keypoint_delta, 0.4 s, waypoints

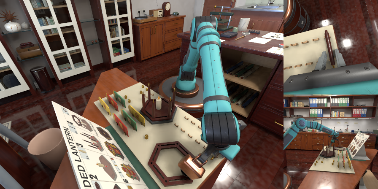R 273 518 320, 34 91 25, 60 0 -80, 28. Base. Camera 546, -3 58 81, 100 5 0

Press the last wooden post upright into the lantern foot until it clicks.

R500494500516501477483501522
